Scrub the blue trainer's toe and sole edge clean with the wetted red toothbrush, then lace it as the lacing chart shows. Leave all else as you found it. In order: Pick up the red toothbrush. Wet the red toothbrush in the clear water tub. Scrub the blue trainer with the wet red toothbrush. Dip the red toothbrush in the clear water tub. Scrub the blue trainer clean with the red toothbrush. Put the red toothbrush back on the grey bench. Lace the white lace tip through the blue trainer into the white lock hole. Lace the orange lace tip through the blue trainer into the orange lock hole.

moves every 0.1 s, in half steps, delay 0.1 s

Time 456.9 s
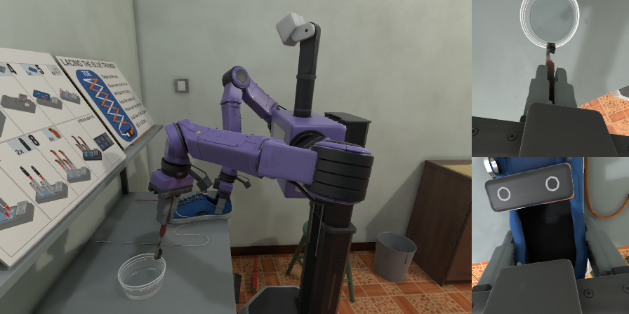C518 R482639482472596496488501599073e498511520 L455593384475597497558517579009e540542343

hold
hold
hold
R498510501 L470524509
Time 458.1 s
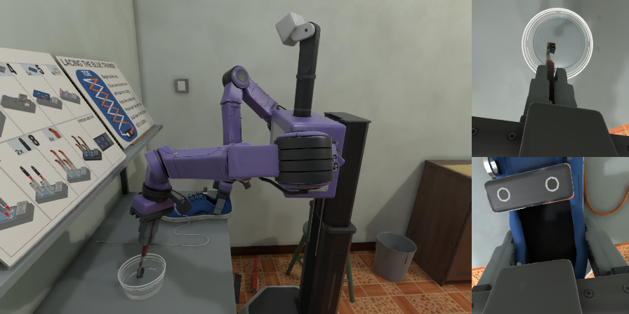C518 R482639482472596498495500600073e498510519 L442611387475597496556518581009e526539348

R500512503 L489522488
R500514503 L501508504
L515508521
L511506519
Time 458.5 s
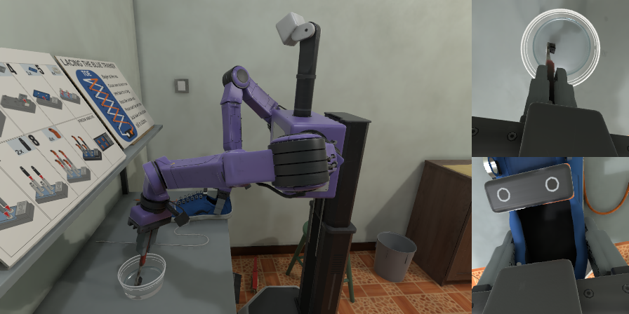C518 R482639482472596498495500600073e498510518 L441616386474597496556518581009e525540349

L498496501
L491470491e506500498
L493440493e510496497
L499416498
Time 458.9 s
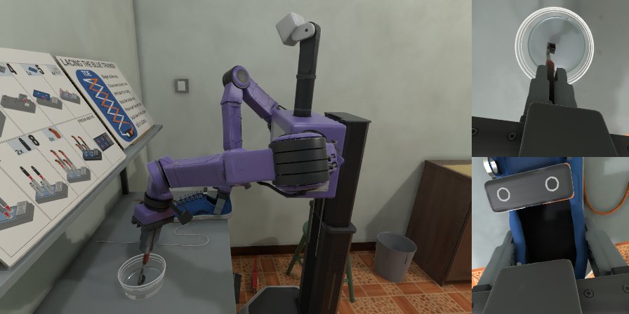C518 R482639482472596498495500600073e498510518 L442616387474597496556518581009e525539348

L503404508
L510400542498508497500
L516400584494518495500
L511420622490536490500
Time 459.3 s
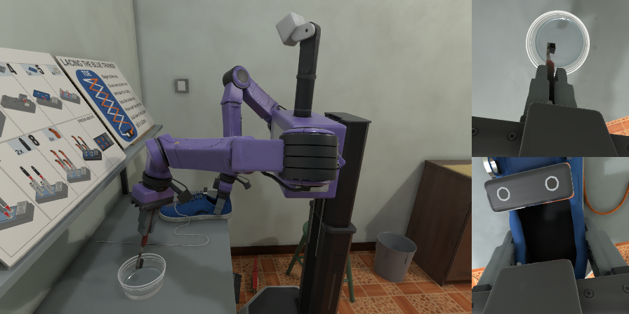C518 R482639482472596498495500600073e498510519 L443600388474597496557518580009e528536348

L502448644488554487500e431440569
L488482659486572483500e407456586
L481506669483586483500e396474599
L480520674484594484500e394488610
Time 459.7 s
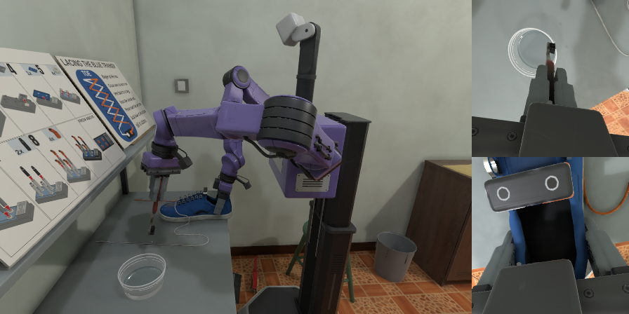C518 R482639482472596498496500600073e498510518 L444589410480598495577519561009e518525359

L483526679483596487500e399502617
L483526679486598488500e405516622
L482526680488598484500e411528633
L482522678490598480500e421540643
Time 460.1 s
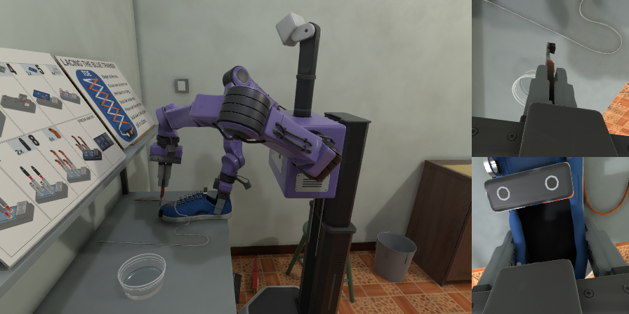C518 R482639482472596498496500600073e498510518 L441593440486599494598515509009e500524379

L487520677492598479500e434550651
L501516676493598483500e451550648
L520518672495598489500e467550639
L539528664496598488500e481552632
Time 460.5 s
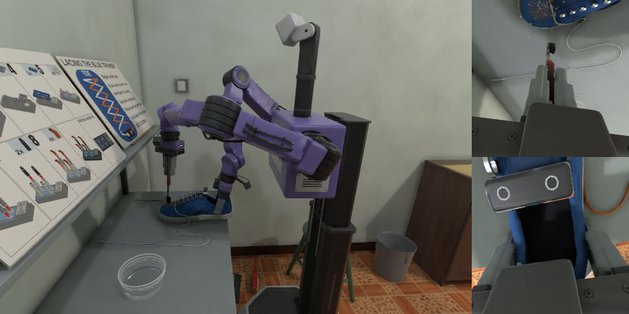C518 R482639482472596498496500600073e498510518 L439595469495600494589502454009e488531404

L555542648499598481500e490562620
L572552614503596470500e493568589
L588558577508596463500
L608562538512596462500
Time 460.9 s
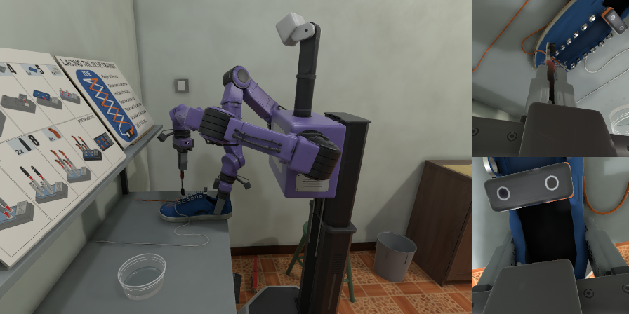C518 R482639482472596498496500600073e498510518 L447601495502600493549493413009e486541425

L617558515513590463500
L587540501511564475500
L546520499
L514508500
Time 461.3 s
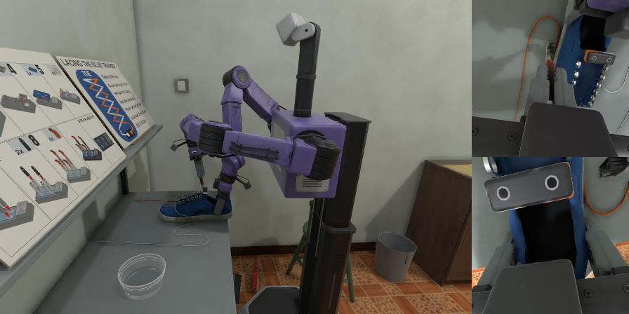C518 R482639482471596498496500600073e498510518 L465610499519598494498495400009e484550424

hold
hold
hold
L504516492499496496500e497516490
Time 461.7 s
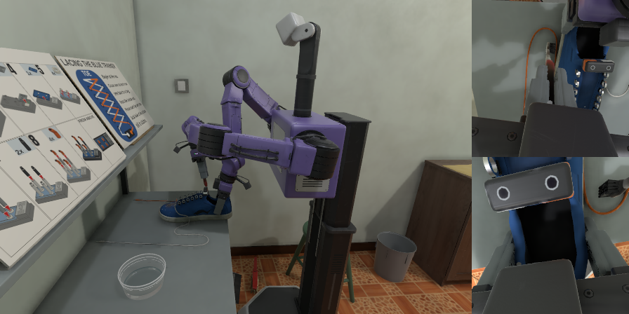C518 R482639482471596498496500600073e498510518 L467611499521598494493496400009e484550424

L510530483499494496500
L510530476499494496500
L503518476499494498500
L488506484498488504500
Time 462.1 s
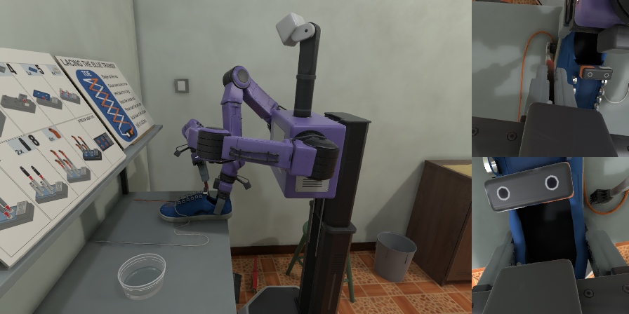C518 R482639482472596498496500600073e498510518 L469615497523597495495496400009e483553421

L477500492495480511500
L456498497494480519500
L440498499495484528500
L427498498494490533500e503486508
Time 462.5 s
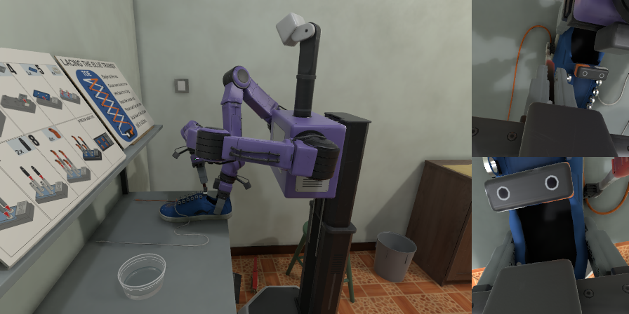C518 R482639482471596498496500600073e498510518 L466615495519598496505495400009e483552419

L420498498496492535500e500494514
L412500497494486526500
L407500493494478516500
L418502492493466515500
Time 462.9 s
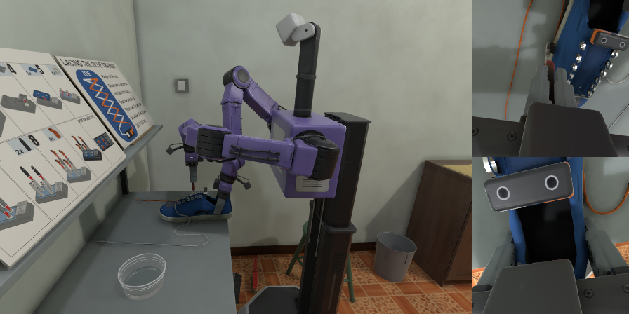C518 R482639482471596498495500600073e498510518 L454615496503600497512497401009e483551420

L431502490493458517500
L443502489492454523500
L448502486490454524500e506488518
L455502485492458523500e503494515
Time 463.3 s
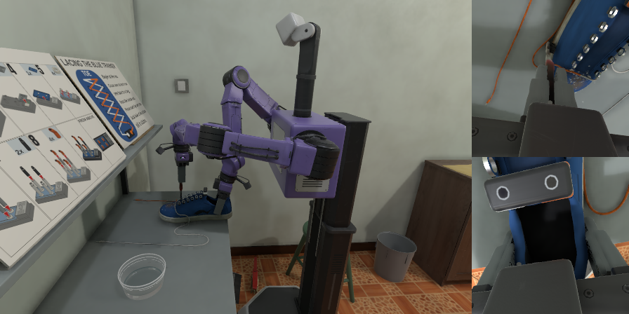C518 R482639482471596498495500600073e498510518 L442615495495600495534496406009e484550424

L465504486493466517500e503494515
L485504493495498506500e501496509
L507502503495530494500e500506503
L525498507498548484500
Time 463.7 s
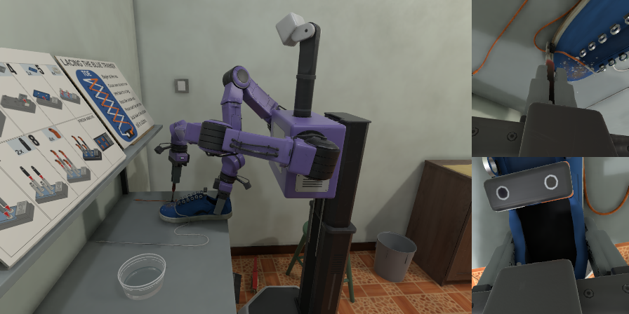C518 R482639482471596498495500600073e498510518 L436615493487599490551499414009e484549426

L536500509502550479500
L537500508502542479500
L535500504500532480500
L531500502501512484500
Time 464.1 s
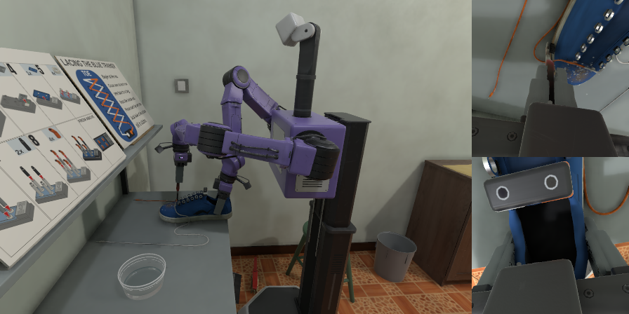C518 R482639482471596498495500600073e498510518 L441615494493600494526496404009e484550424

L533502498500494490500
L553502499499496491500e499494481
L573502499499506491500e498492477
L582502498494510482500e500498486
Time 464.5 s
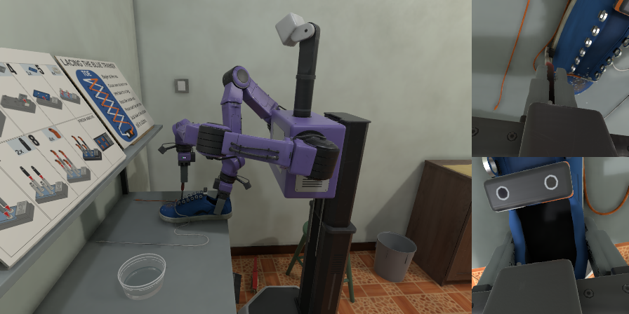C518 R482639482471596498495500600073e498510518 L447615495498600497522497402009e483550421

L579504497495508472500
L574504496494506465500
L567506494493510463500
L556506492497524468500
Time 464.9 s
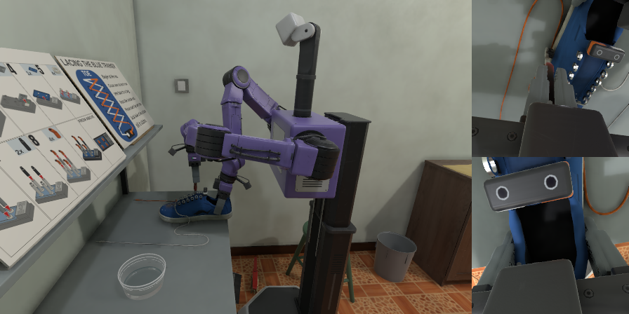C518 R482639482471596498495500600073e498510518 L460615495508600498516496401009e483550418

L543504491500534476500
L526504491501530484500
L511502495
hold
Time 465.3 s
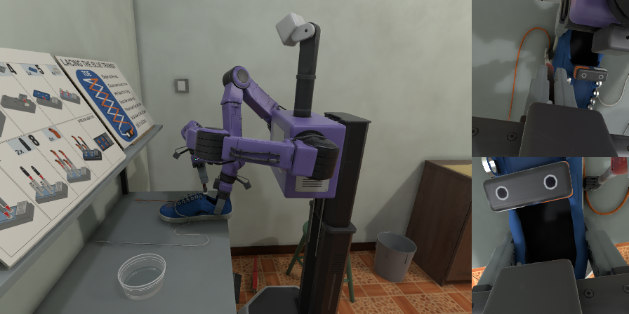C518 R482639482471596498495501600073e498510518 L468615495522598497500497400009e483552417

hold
hold
L492500496497508492500
L482498496497516490500
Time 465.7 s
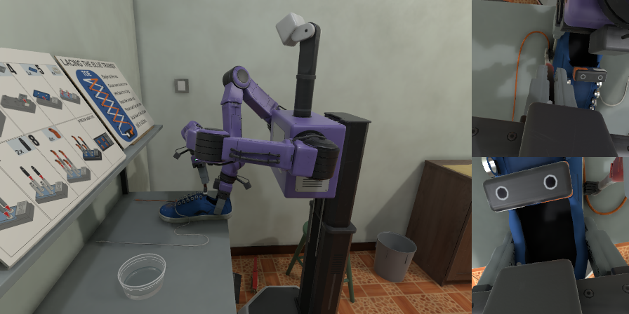C518 R482639482471596498495501600073e498510518 L469615494523597497497497400009e483553417

L465498496496514498500e501512522
L448498496496506515500
L430500496495498531500
L420500496496494535500
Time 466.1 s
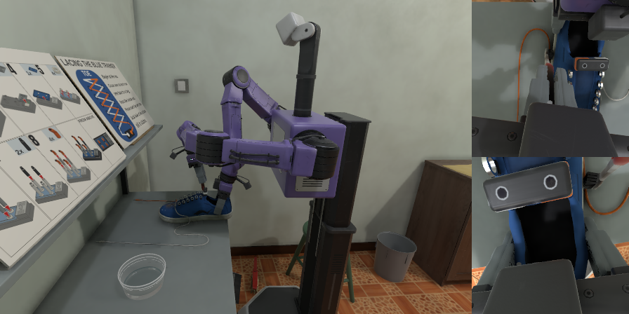C518 R482639482471596498495501600073e498510518 L465615495525597496490498400009e483555419

L412500494493488527500
L408500492493480517500
L415502487492462516500e504496526
L433502486492446516500e503492515
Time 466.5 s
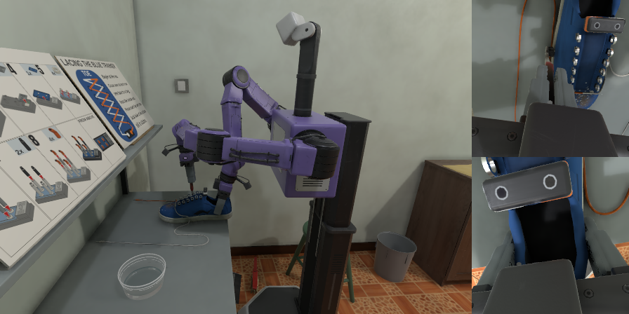C518 R482639482471596498495501600073e498510518 L452614494512599497497498400009e483553421

R499512506502506496500 L467502492494442509500e502490503
L502500499492450503500e503486500
L538500502493474500500
L568502503492496496500
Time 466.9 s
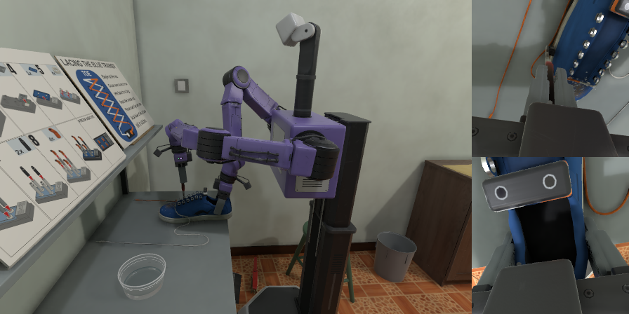C518 R482639482471596498495501600073e498511518 L445615494507600500527498404009e483553422

L582502501495508486500
L579502497496508474500
L573504495496506464500e498514501
L567506494498512462500
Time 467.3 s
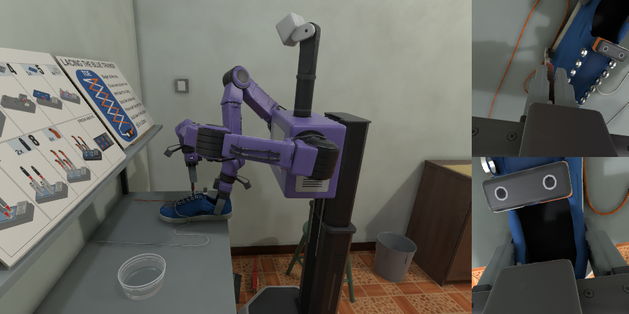C518 R482639482472596498495501600073e498511518 L457614495512599499527496404009e483550419

L560506491501532467500
L547504491506554474500
L521502492505556487500
L491500494504546502500
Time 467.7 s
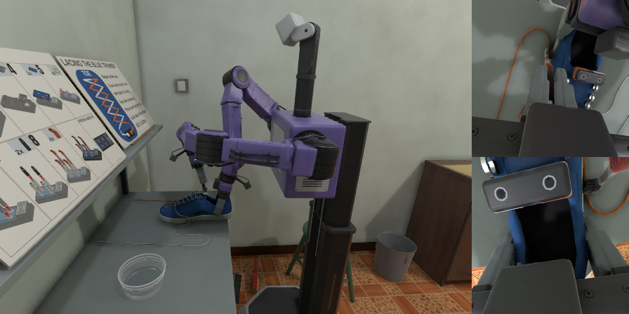C518 R482639482472596498495501600073e498510518 L468615494529596498511495401009e483554418

L463500497500526514500e501504512
L442500498497510527500e501498509
L429500497494500533500
L420500496494494536500
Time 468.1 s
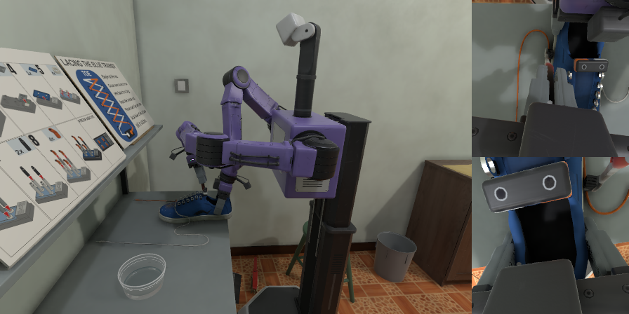C518 R482639482472596498495501600073e498511518 L465615494526597496491499400009e483556419

L412500494494488529500
L408500492492480520500
L415502487492462516500e503498525
L433502486489446515500
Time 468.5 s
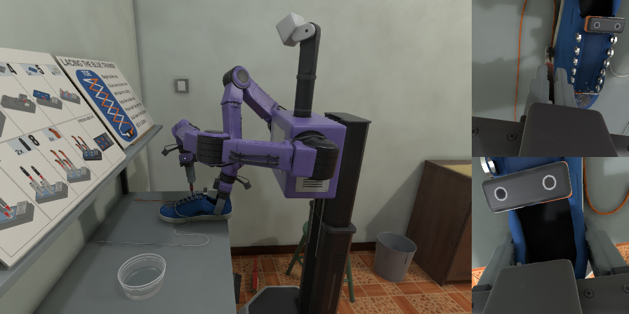C518 R482639482472596498495501600073e498511518 L452614494512599498498499400009e483555420

L468502493491442511500
L502502499494448505500
L538502502494472499500
L567502504494496495500
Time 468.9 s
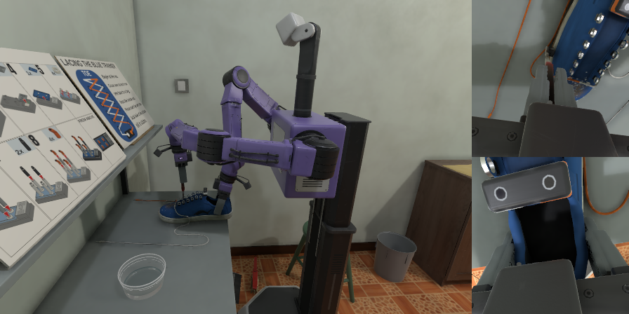C518 R482639481472596498495501600073e498511518 L445615494507600500527498404009e483554422

L582500501496508484500e497496490
L579502497496510474500e498508494
L573504495496508466500
L567506494496512464500
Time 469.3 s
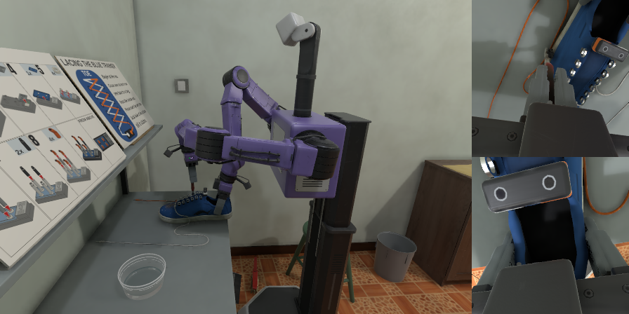C518 R482639481472596498495501600073e498511518 L457614495512599500527496404009e483552418

L559506492501532467500
L549504492505552472500
L520502493507556485500
L492500496503546500500
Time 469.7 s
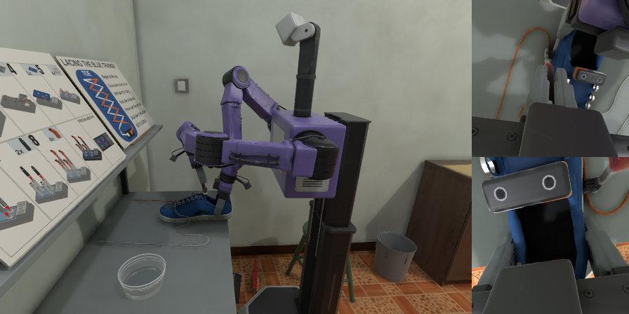C518 R482639481472596498495501600073e498511518 L468615494529596498511495401009e483555418

L463498497500526514500e501504509
L442498498497508527500e502494506
L428500495496498535500e501490504
L420500496492496537500e503486508
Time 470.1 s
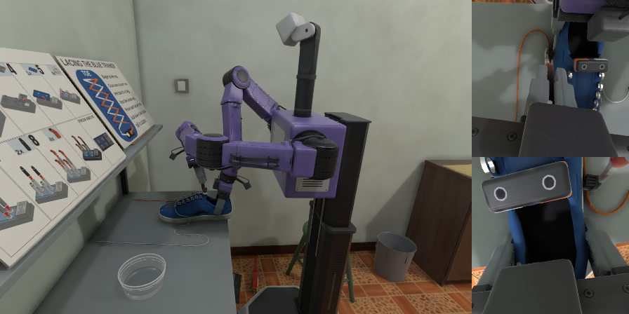C518 R482639481472596498495501600073e498511518 L465615494526597497492499400009e483557419

L415500495492490530500e503492515
L410500491491480519500e504498529
L415500487492462516500
L431502486493446515500
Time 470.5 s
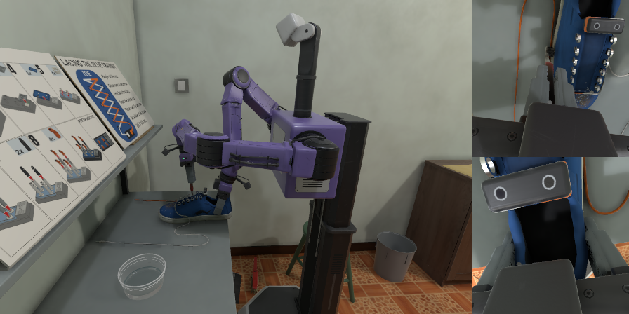C518 R482639481472596498495501600073e498511518 L452614494511599497498497400009e483556421

L467504492493440510500
L502502499492448503500
L540502504490472500500
L567502504492496496500e499488488
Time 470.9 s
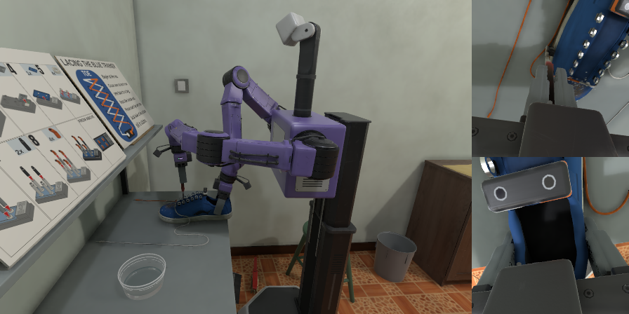C518 R482639481472596498495501600073e498510518 L445615494507600500528498404009e483554421

L582502501494508485500e500498486
L579502497497510472500
L574504496496508464500
L565504495495510462500
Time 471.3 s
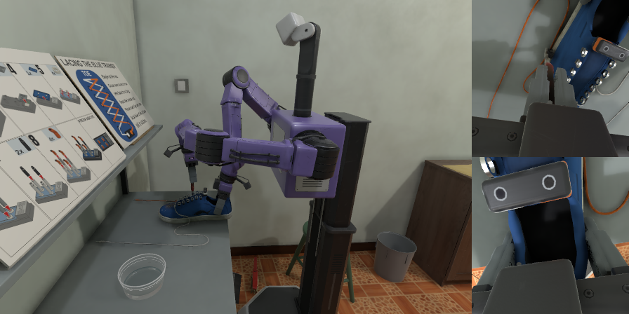C518 R482639481472596498495501600073e498511518 L457615495512599500528497404009e483554417

L555504495499532468500
L543504491505552477500e499526506
L526502491506546484500
L513502493501526492500
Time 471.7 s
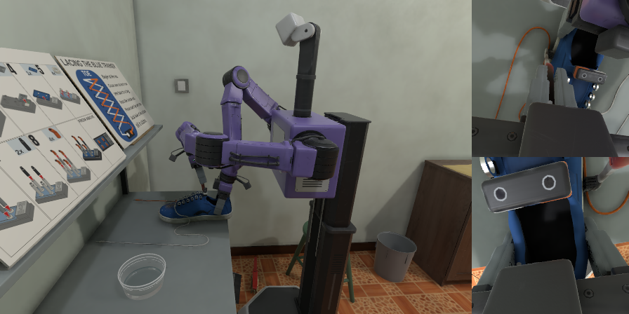C518 R482639481472596498495501600073e498511518 L467615494529596498511495401009e483556418

hold
hold
hold
L486494498496512501500
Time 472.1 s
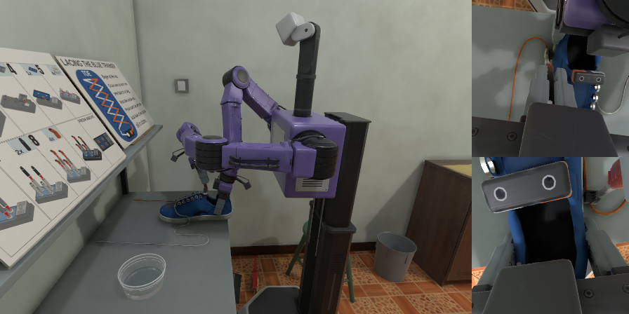C518 R482639481472596498495501600073e498510518 L469615494531595498500498400009e482558417

L473488497498518504500
L454486498498516514500
L442490498496506525500
L430496499494500533500
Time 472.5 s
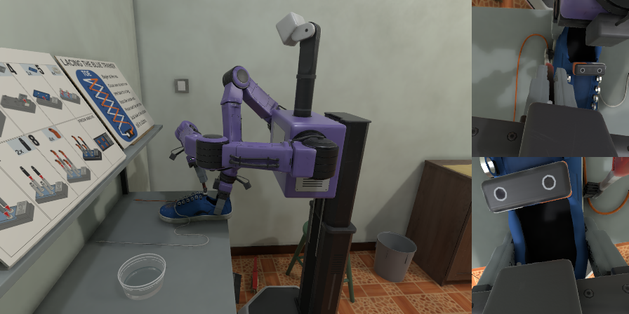C518 R482639481472596498495501600073e498511518 L466613494530595496493499400009e483558419

L424498498492496537500e500488514
L415500495492490530500e503494518
L410500491492480520500e505498524
L415500487493462515500e503494525
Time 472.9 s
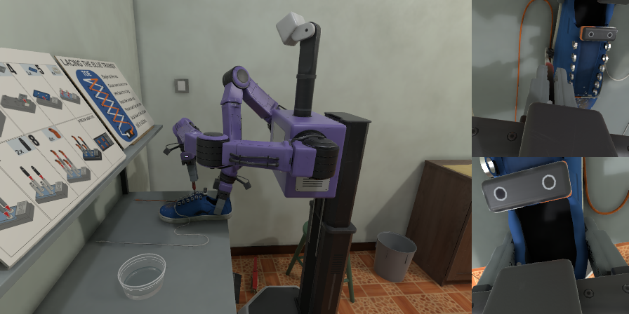C518 R482639481472596498495501600073e498511518 L455613494514599497495497400009e483556420

L435500488493448515500e502488513
L468502493494442509500
L502502499494448505500
L533502501492472503500
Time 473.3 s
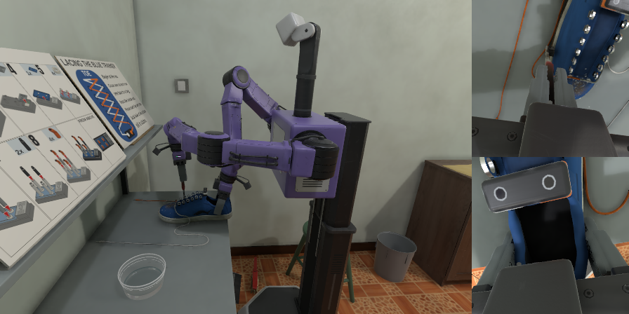C518 R482639481472596498495501600073e498511518 L445613493511599500520497402009e483556422

L561502503494496499500
L578502503494508485500e499498488
L579502500496508474500
L572504498496506466500
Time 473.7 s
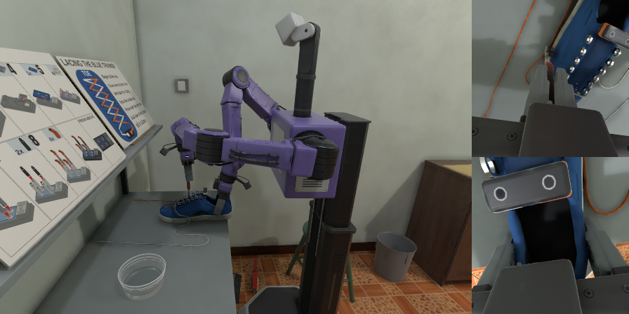C518 R482639481472596498495501600073e498511518 L453613494509600500529497404009e483553418

L565506495496510464500
L557506494500534466500
L547506493505556472500
L521502495507558485500e502522513
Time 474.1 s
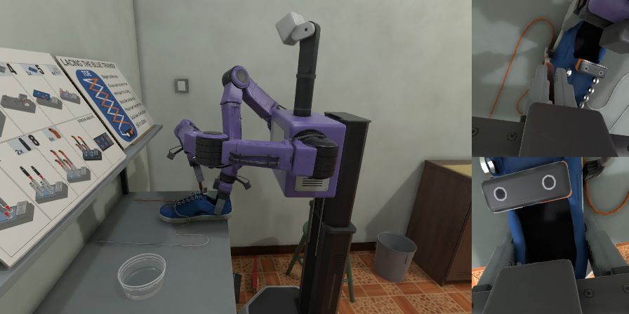C518 R482639481472596498495501600073e498510518 L465613494527596499520494402009e482555418

L492500496504544502500e500514514
L463498497499524516500
L444498498497508527500
L432498497494498533500
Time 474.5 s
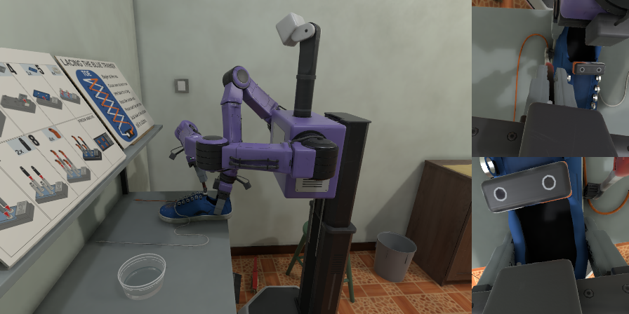C518 R482639481472596498495501600073e498511518 L466613494530595496493498400009e483559419

L423498496494494536500
L415498495492490530500e503490518
L408500492492480520500e504498526
L415502487493464515500
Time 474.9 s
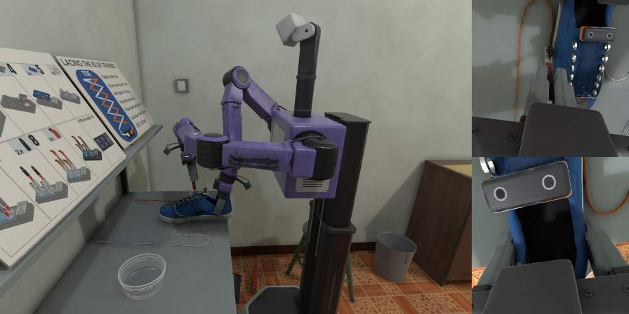C518 R482639481472596498495501600073e498511518 L455613494514599496495497400010e483557420

L433502486494448512500
L468502493494442509500
L502500499494448505500
L536500502492470503500e498486487
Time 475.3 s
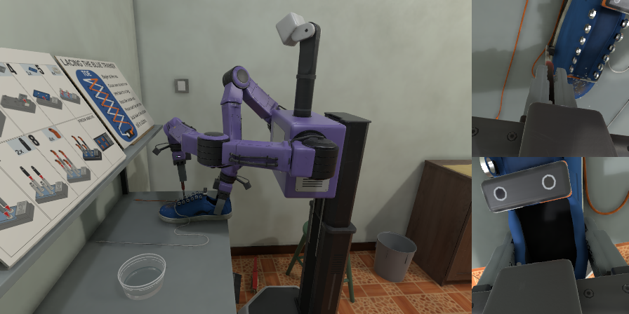C518 R482639481472596498495501600073e498511518 L445613493511599499520497402009e483556423

L564502503494496499500e498492477
L578502503495508486500e498502487
L579502500497510472500
L572504498496506464500
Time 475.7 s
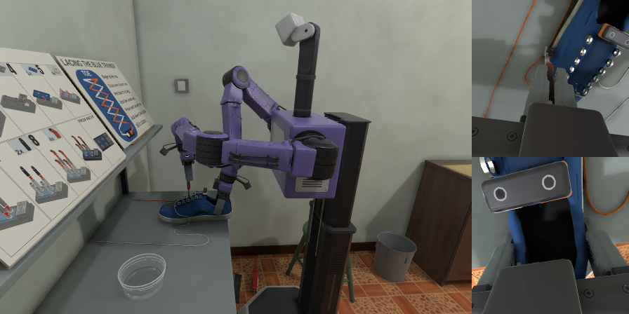C518 R482639481472596498495501600073e498511518 L453613494509600500530497405009e483555418

L565508495496510464500
L557506494501532467500
L547506493506556474500
L520502493508558487500e501522512
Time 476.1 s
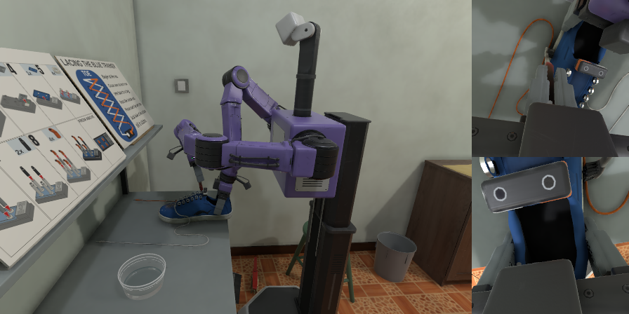C518 R482639481472596498495501600073e498510518 L465613494527596499521493402009e482557418

L490500497504546502500
L463498497499524516500
L444498498495508528500
L433498499493498535500
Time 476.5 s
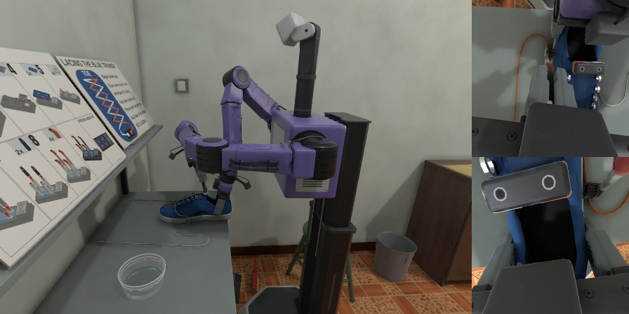C518 R482640481472596498495501600073e498511518 L466613494530595497493499400009e483560419

L424498498492494537500
L415498495491488529500e502492520
L410500491493480517500e504498529
L415502487493464515500e503496525
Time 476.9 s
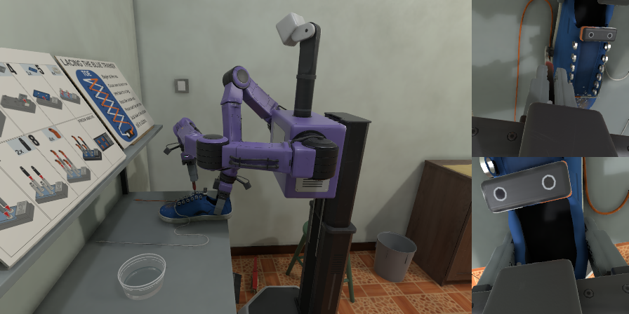C518 R482640481472596498495501600073e498511518 L455612494514599497496497400009e483558420

L433502486492448516500e502488513
L468500493493442510500
L502500499492448503500
L536500502494472502500
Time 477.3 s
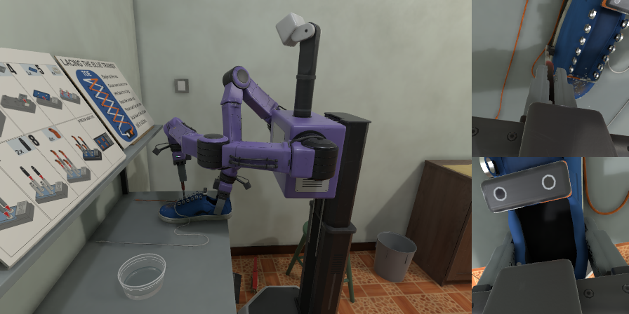C518 R482640481472596498495501600073e498511518 L445613493510599499521497402009e483558422

L564500503494496499500
L580502502495508486500e498496484
L579504500496508474500e499508496
L572506498497506465500
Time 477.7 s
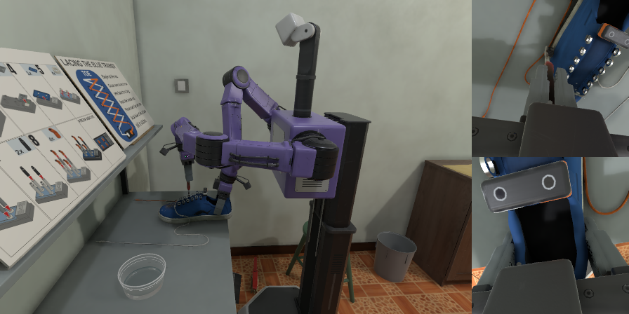C518 R482640481472596498495501600073e498511518 L453612494509600500530497405009e483556418

L565508495496510464500
L553506494499534468500
L541504492504554475500
L525502494506550484500
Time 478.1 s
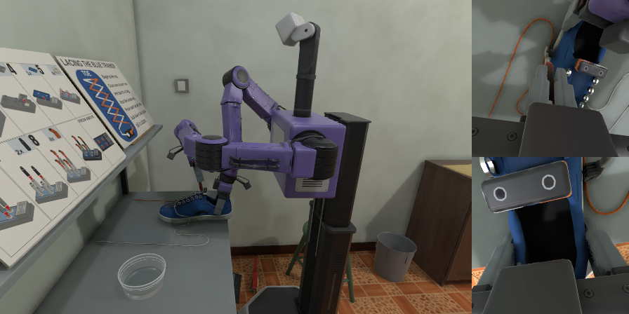C518 R482640481472596498495501600073e498510518 L464613494527596499521494402009e482558417

R499512506
hold
hold
hold
